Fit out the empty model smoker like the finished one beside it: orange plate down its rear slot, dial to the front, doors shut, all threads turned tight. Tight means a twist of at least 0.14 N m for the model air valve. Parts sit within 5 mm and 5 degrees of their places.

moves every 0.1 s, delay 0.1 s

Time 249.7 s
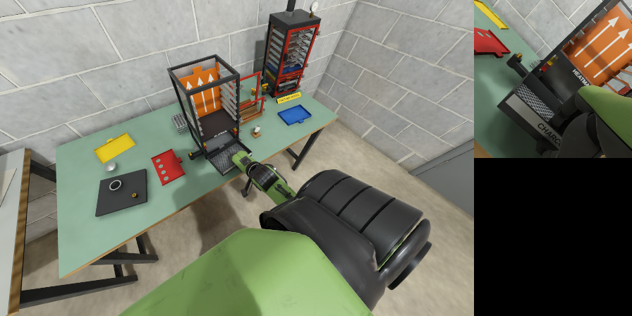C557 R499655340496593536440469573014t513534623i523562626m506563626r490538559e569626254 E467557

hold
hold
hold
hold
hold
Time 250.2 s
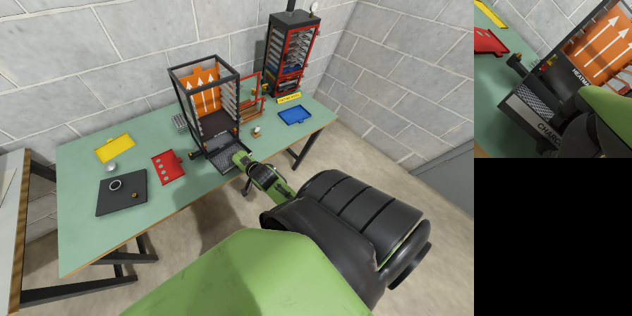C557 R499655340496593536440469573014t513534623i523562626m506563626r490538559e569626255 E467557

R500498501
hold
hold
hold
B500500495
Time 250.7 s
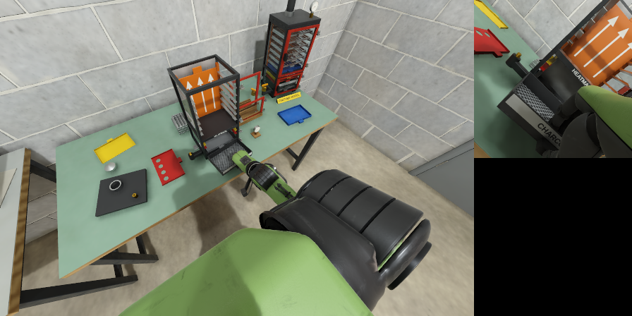C557 R499654340496593536440469573014t513534623i523562626m506563626r490538559e569626255 E467557

B500500482
B500500467
B500500461
B500500471
hold
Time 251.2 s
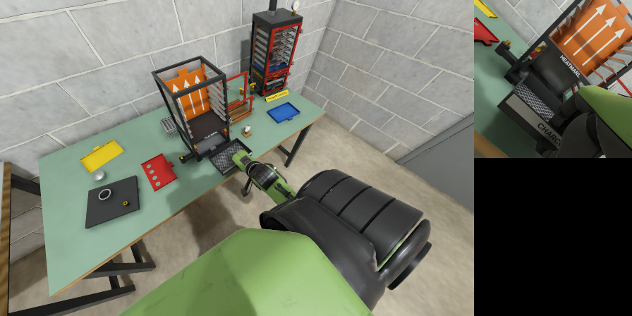C557 R499654341496593536440469573014t513534623i523562626m506563626r490538559e568626256 E467557

R499499501
hold
hold
hold
hold
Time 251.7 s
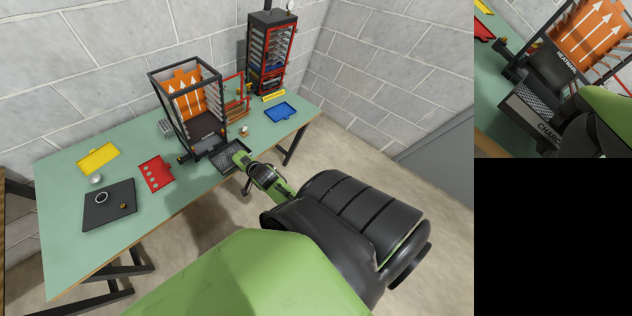C557 R499655341496593536440469573014t513534623i523562626m506563626r490538559e569626255 E467557

R493500499501499501500
R487501498
R483501498502498501500
R481500499503498501500
R481500499503498501500
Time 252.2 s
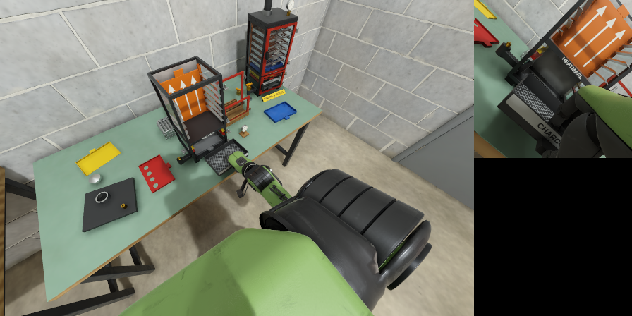C557 R494655340495592538439467572014t513534623i523562626m506563626r490538559e563628253 E467557

R481500500502498501500
R484499503
R488498507501500501500
R494500506
R497500503
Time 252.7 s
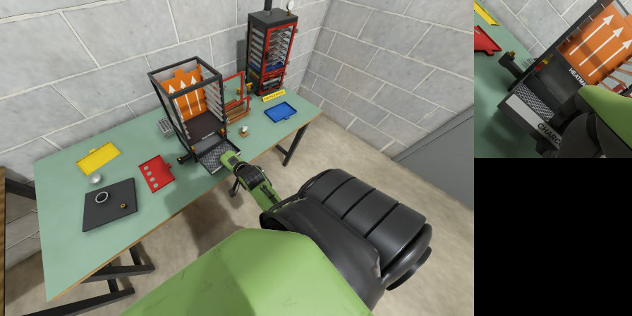C557 R486655342493592540438465570014t513534623i523562626m506563626r490538559e552632251 E467557

hold
hold
hold
hold
R500499500501500501500
hold
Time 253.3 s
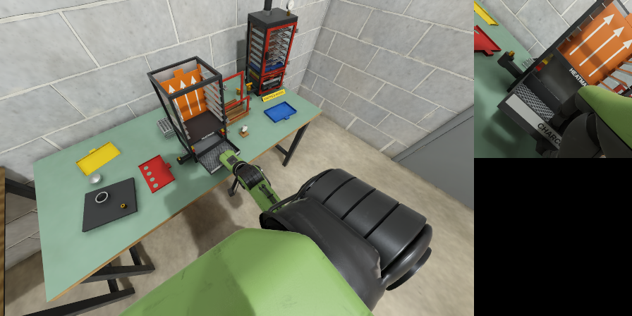C557 R486655342493592540438465570014t513534623i523562626m506563626r490538559e551632251 E467557

R500499500
R499499501501500500500
R498499503
R497499503
R498499503
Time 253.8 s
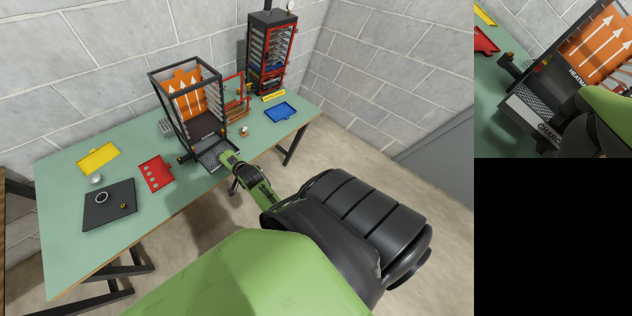C557 R485655343492591541438464569014t513534623i523562626m506563626r490538559e550632251 E467557

R499499503
R500499503
R501499503
R501499503
R500499503
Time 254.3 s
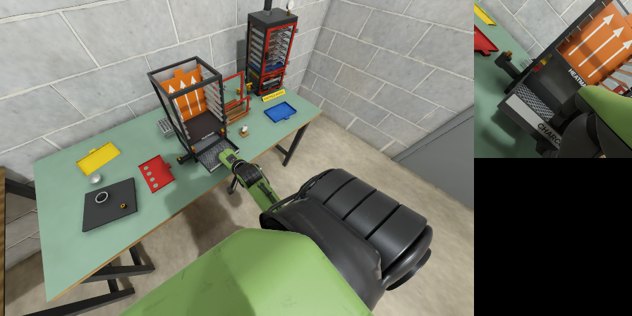C557 R485655344493591541438464569014t513534623i523562626m506563626r490538559e550633253 E467557

R499499503
R498499503
R497499503
R497499503
R498499503
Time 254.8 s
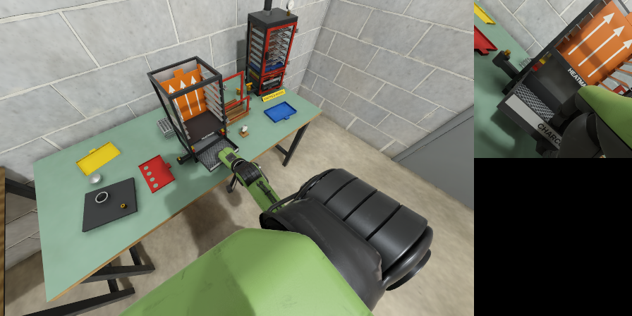C557 R484655346493591541438464570014t513534623i523562626m506563626r490538559e549633254 E467557

R498499503
hold
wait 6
R501499500
hold
hold
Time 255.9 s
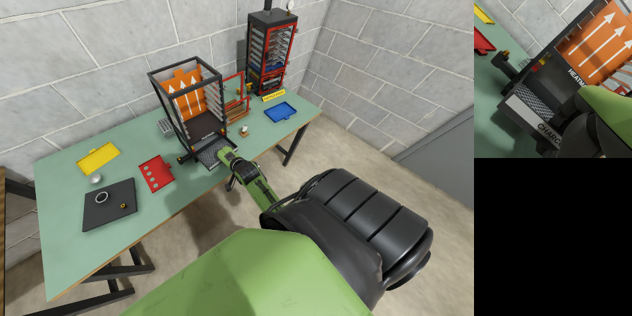C557 R483655347493591541438464570014t513534623i523562626m506563626r490538559e548633255 E467557

hold
R498499502499502502500
R496499503498503504500
R494499504497504505500
R493499505497504505500
R492499508497503504500
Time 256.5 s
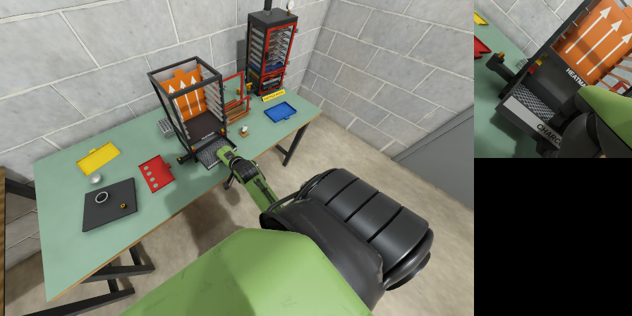C557 R482655348490592538443464573014t513534623i523561626m506563626r490538559e546634256 E467557

R490500511498503503500
R487499515498502503500
R485499517498502502500
R485499519499501502500
R485499519
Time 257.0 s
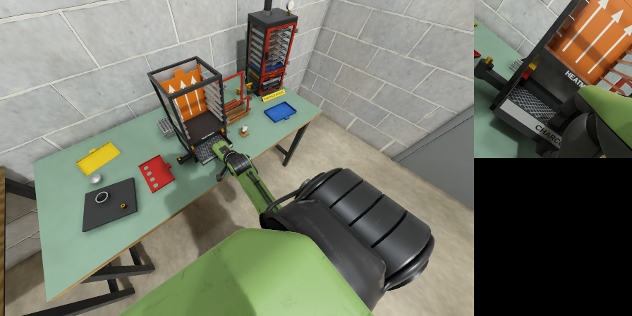C557 R475655355487593534447464577014t513533623i523561625m506563626r490538559e539635262 E467557

R486499518
R488499516
R493499510
hold
hold
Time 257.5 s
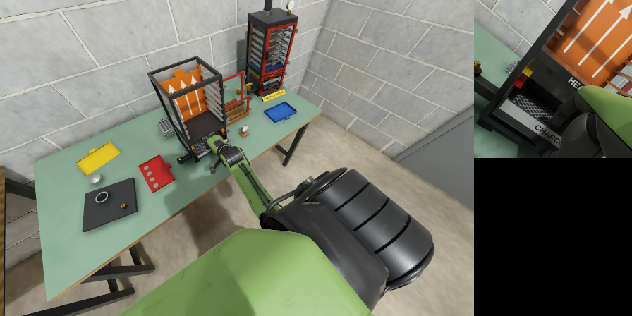C557 R469655362486593534447464577014t513533623i523561625m506563626r490538559e532635269 E467557

hold
R501500500500500500500t502509497i499495498m500495498
Rt500499500i500499500m500499500
Rt500499500i500502500m500502500
Rt500498500i500503500m500503500
Rt500498500i500503500
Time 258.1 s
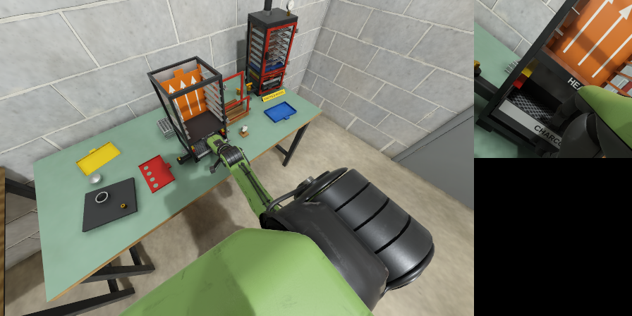C557 R469655362486593534447464577017t513531624i524562626m506564626r490538559e532635270 E467557

R500501500
Rt501499500i500502500r500500502
Ri500501500r500501504
Rt502499501r500501504
Rr500502504
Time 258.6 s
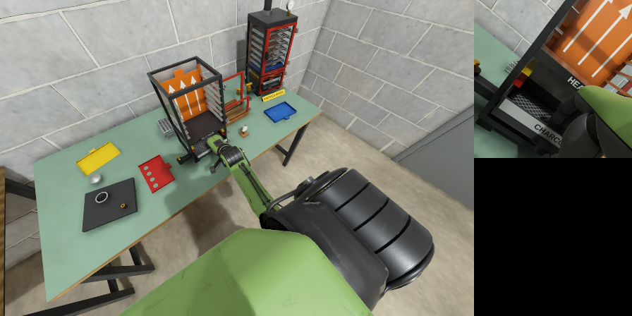C557 R469655362486593534447464577022t513530624i523566626m506566626r490538561e532635270 E467557

Rt501499501r500501503
R500495500m500500499
R500486500
R500479500r500500501
R500477500
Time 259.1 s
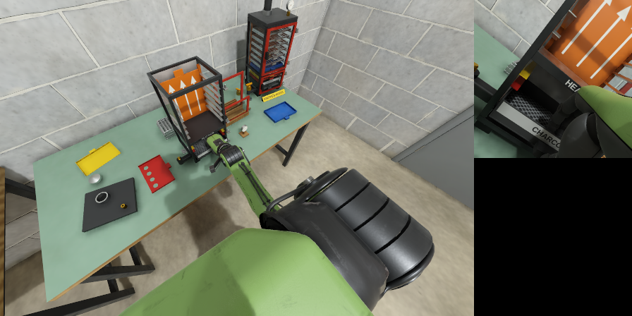C557 R469653362486593534448464577023t515528625i523566626m506566625r490540565e531635270 E467557

R499478501501500500500
R497483502
Rm500511503
Rm500514503
Rm501515503
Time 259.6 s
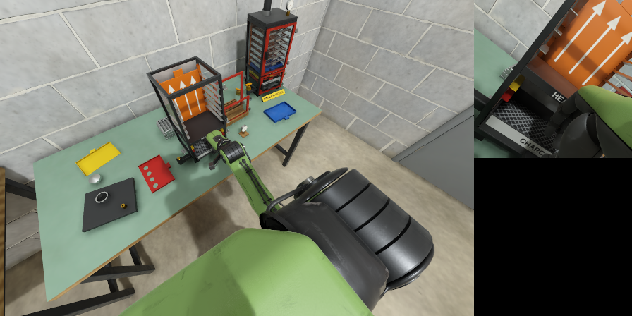C557 R470647361487593534448464577018t514528625i523566626m506557623r490540566e531635271 E467557

R500499499501500501500t500507500i500494500m501500502
R507500491503500503500m501498502
R514503482504500504500t500507500i500494500
R518503476506499505500t500506500i500494500m500494500
R513503481507499506500t500506500i500494500m499494500
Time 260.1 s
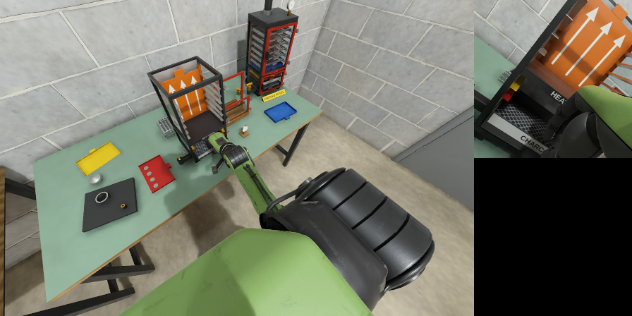C557 R473647357483591538449459576009t515535625i524560626m507557626r490540566e537635265 E467557

R505506493507499506500t500506499i500493499m499494499
R499509502506499506500t500503499i500497499m500497499
R497509505506499506500t501509497i499495498m500495497r500501499
R497509503506499505500t502517493i498492497m499492495r500500497
R498508502507499505500t502518493i498492497m499491496r500500497
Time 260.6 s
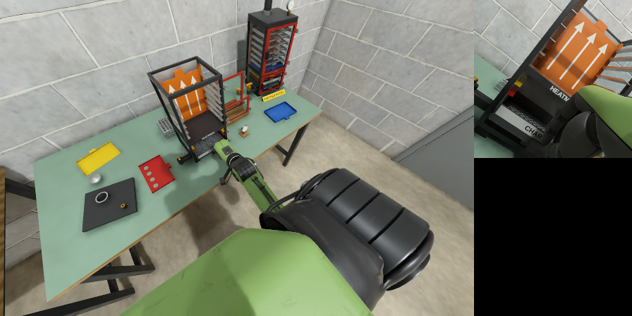C557 R476650354473584548453445569000t515542624i523552625m506551625r490540566e545634258 E467557

R499508501507499506500t501508497i499497499m500496498r500500497
R500508501506499506500t500501500i500499500m500499500r500500497
R501508500506499505500i500499500r500500497
R502508498506499505500i500499500r500501498
R502508497506499506500
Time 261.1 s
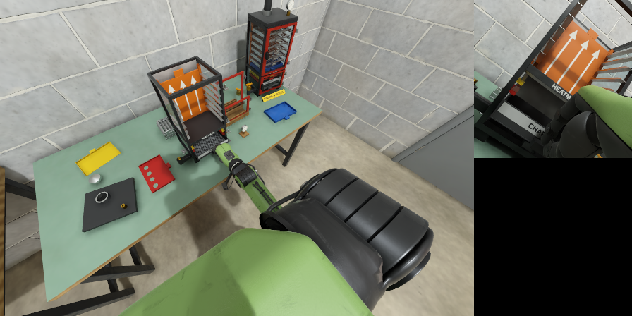C557 R475653355465575556458434562000t515542624i524552625m506551625r490540561e547634255 E467557

R503507496506499506500
R503507495507499505500t500503499
R504507494507499505500
R502507496506499505500
R500506501506499505500r500500501
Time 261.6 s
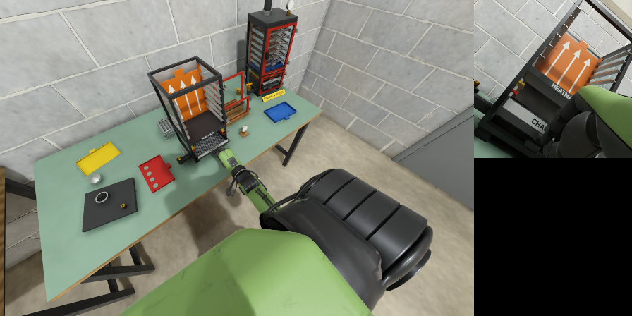C557 R476657353456564563463423552000t515542624i524552625m506551625r490541560e549633253 E467557

R497505504506500505500
R496505505506500505500
R493504509504500504500
R488502515502501502500
R485500518
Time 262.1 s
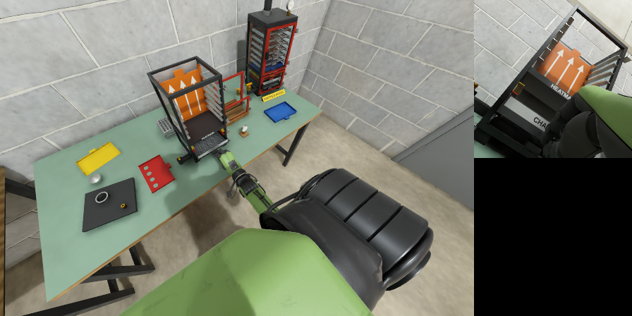C557 R474659355451554569470416544000t515542624i524552625m506551625r490541561e545634255 E467557

R485500517500501500500
R487500515
R489500514500501500500
R491500511
hold
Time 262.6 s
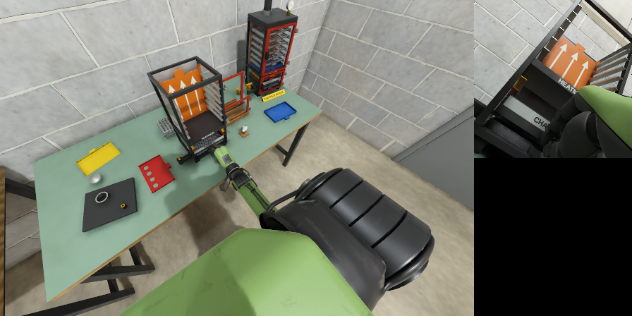C557 R468659364452553570471415544000t515542624i523552625m506551625r490541561e537635262 E467557

hold
hold
R507499491
R515499482500499499500
R519499477
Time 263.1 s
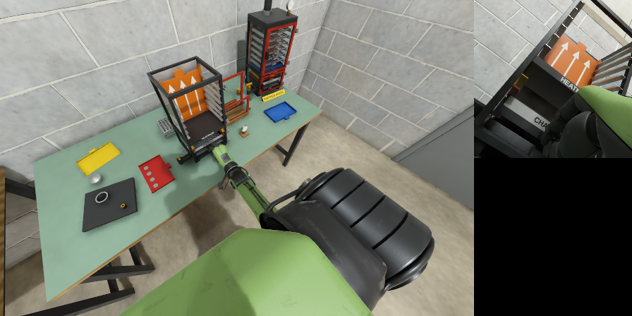C557 R467659364452553570471415544000t515542624i524552625m506550625r490541561e537635262 E467557

R516497480500499500500
R509498488
hold
R500500500500500500500
hold
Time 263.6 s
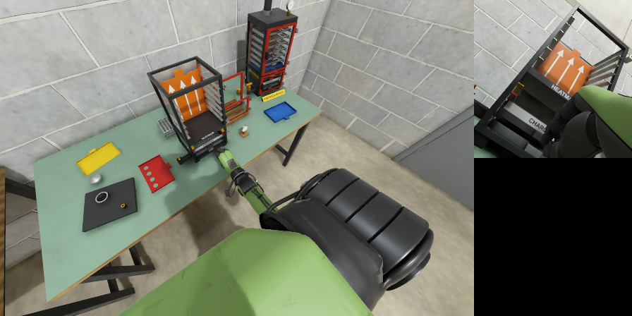C557 R473658356451553569470415544000t515542624i524552625m506550625r490541561e545634256 E467557

hold
Rt500497501i501507502m500497498
Rt500481503i502522504m499489484r500500501
Rt499469503i497537502m499487465r500500503
Rt498461500i494539498m500495458r500499504
Rt500464497i494530496m501504469r500499504
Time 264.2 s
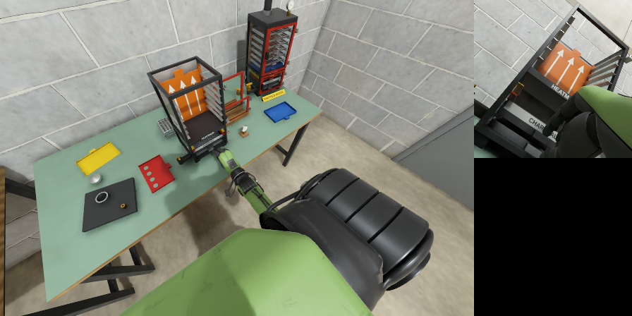C557 R473658356451553569470415544016t515526627i525574629m505539606r490541562e545634256 E467557

Rt501475496i494518496
Ri496508497m501503495
hold
R500499500500500500500t500504500i498497501
R497490501503500502500t500511500i499490501
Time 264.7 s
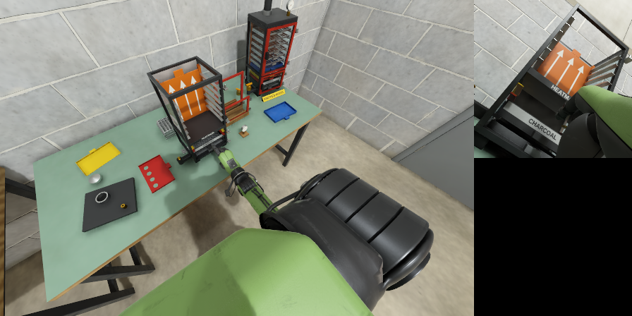C557 R473658356451553569470415544066t515492624i516602625m506543575r490540566e545634256 E467557

R492478502507500505500t500512498i499489500
R488463502511499508500t500511494i500490496
R487454502513500510500t500510488i500491490
R488449501515500510500t501511485i501489483
R489451500515500510500t500505491i501491486
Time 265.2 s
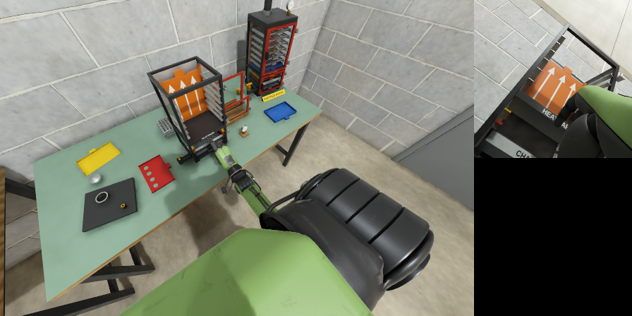C557 R469644357446538575478408532041t515509618i515586621m506543575r490540566e542635256 E467557

R493460499512500509500t501504494i501497493
R496471499509500506500t500502498i500501501m500500499
R498484499505500503500t500507498i500496501m500500497r500500498
Rt499501500i500498499m500500499r500501500
Rt500504499i501494496m500500498r500500499
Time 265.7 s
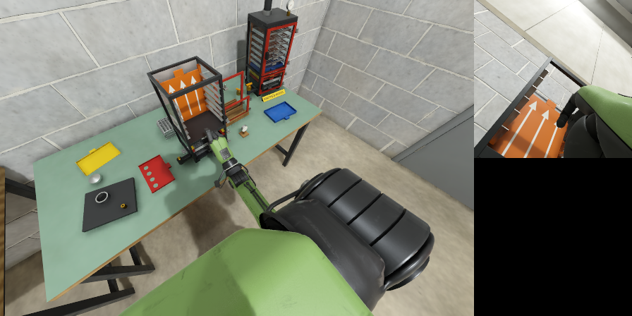C557 R466625357443517580490401514028t516517607i516578610m506543574r490540565e538635257 E467557

Rt500497499i500502498m500500502r500500501
hold
Rt500497500r500500501
B496500503
B486500513
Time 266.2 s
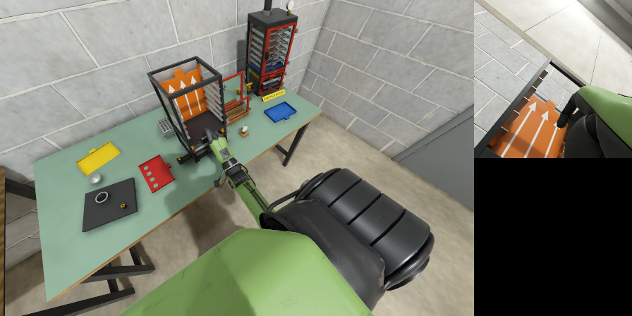C557 R466625357443517580491401514029t516517607i516577607m506543575r490540566e537635257 E467557

B471499527
B456498541
B445498550
B439497554
B439497555
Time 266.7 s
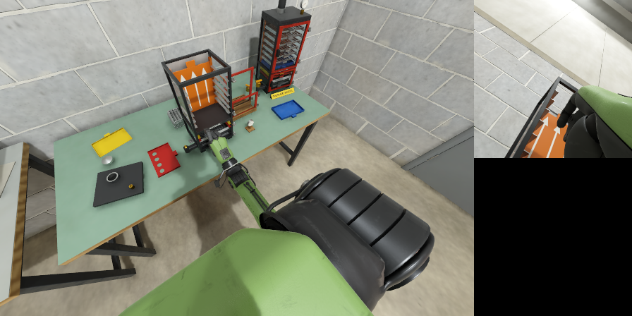C557 R466625357443517580490401514029t516516607i516577607m506543575r490540566e538635257 E467557

B444497552
B453498542
B466499531
B482499516
B497500511
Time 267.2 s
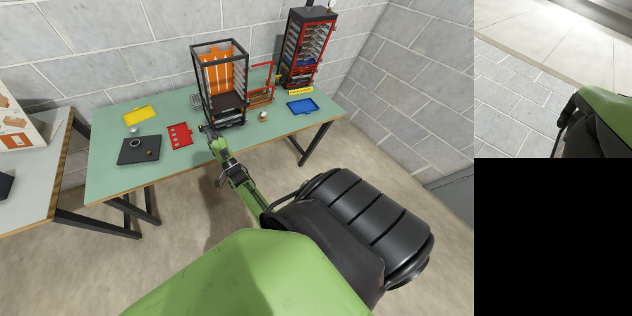C556 R465625357443516580491401514029t516516607i516577607m506543575r490540566e537635258 E467557

B508500519
B514500537
B519501554
B522501565
B523501567
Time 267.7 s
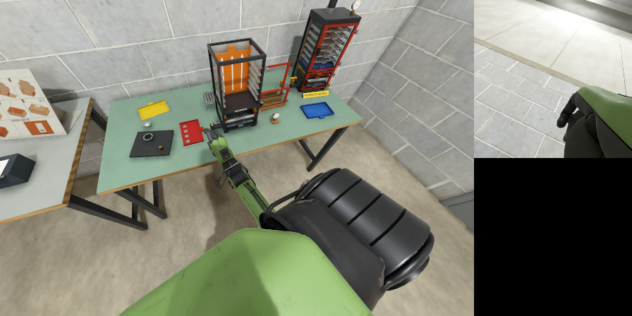C557 R466625357443517580491401514029t516516607i516577607m506543575r490540566e537635257 E467557

B521501561
R499500500 B517501550
R500499499 B511500532
hold
hold
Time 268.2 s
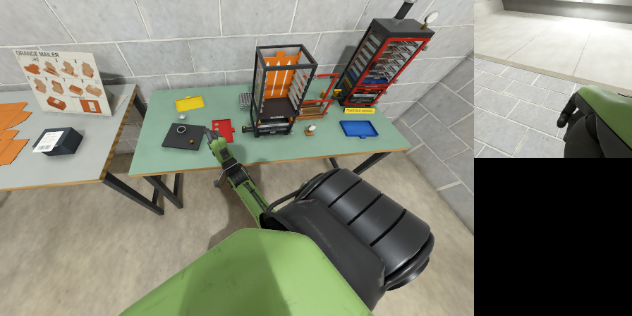C557 R466626357443517580490401514029t516516607i516577607m506543575r490540566e538635257 E467557

hold
hold
hold
hold
hold
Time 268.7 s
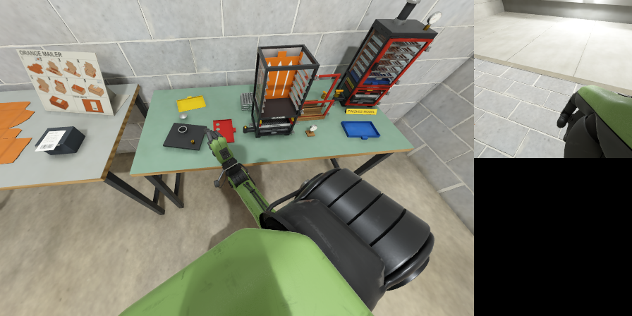C557 R466625357443517580491401514029t516516607i516577607m506543575r490540566e538635257 E467557

R497507509496500497500
R494516520492500494500
R491525534487500491500
R491532543483501489500
R494536549479503486500
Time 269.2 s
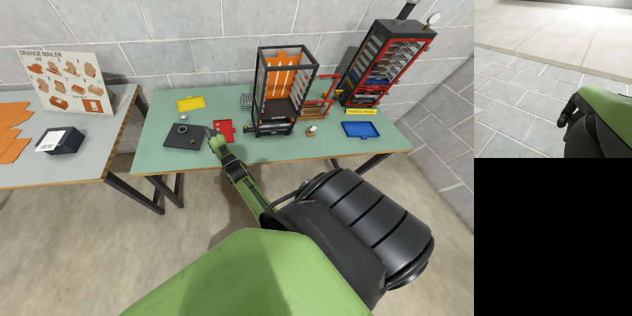C557 R464632365445529578484404524029t516516607i516577607m506543575r490540566e536635263 E467557

R499538550476504485500
R505538551475506484500
R512537552473508484500
R520532551472511484500
R528527547471513484500
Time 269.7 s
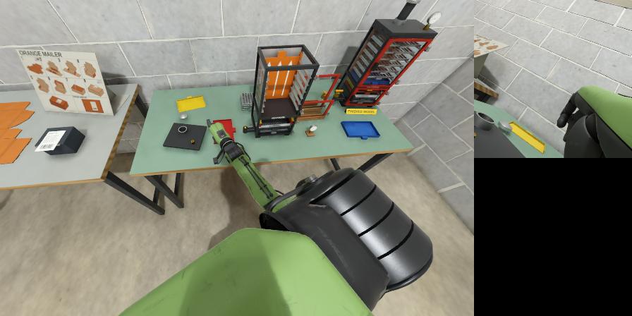C557 R465653390464570561466429561029t516516607i516577607m506543575r490540566e531632284 E467557

R536520540471515485500
R541513534471517486500
R543505525472518487500
R541499518474517489500
R533496510480514492500
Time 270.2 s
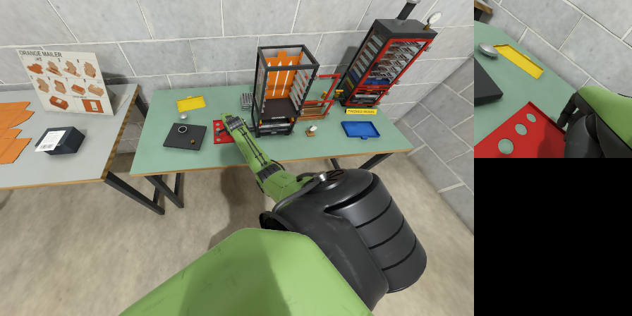C557 R483663407496597523475477594029t516516607i516577607m506543575r490540566e526620308 E467557

R523495504487509495500
R513496501493505497500
R506498500497502498500
R502499500
hold
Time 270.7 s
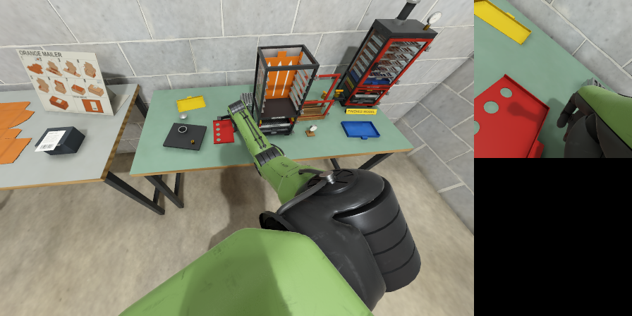C557 R494661409506600501489500599029t516516607i516577607m506543575r490540566e524612317 E467557

R500500500500500500500
hold
R500501500
R499507500
R498515500500500501500
R498520500
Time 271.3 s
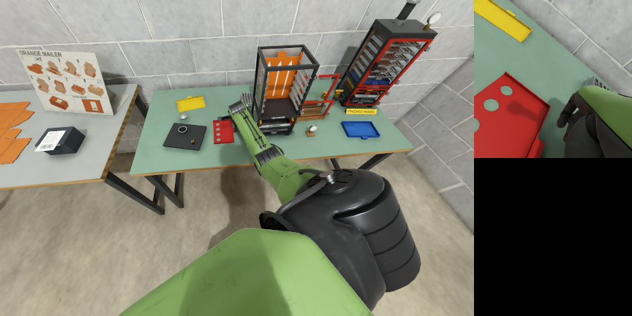C557 R494663409506600501489500599029t516516607i516577607m506543575r490540566e524612317 E467557

R498520500500500502500
R498519500
R498517499
R499511499500500501500
hold
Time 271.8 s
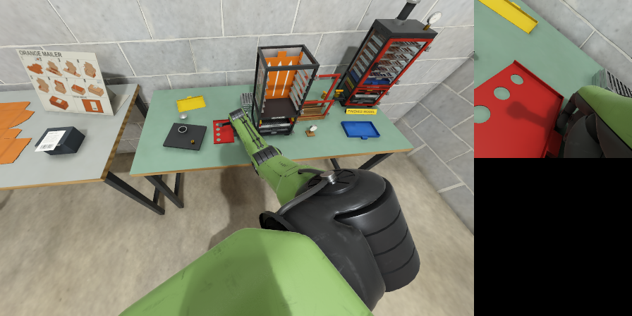C557 R493673409504600500489500599029t516516607i516577607m506543575r490540566e522612318 E467557

hold
hold
Rt501505500i501496501
hold
Ri501495500
Rt500503500i500495500
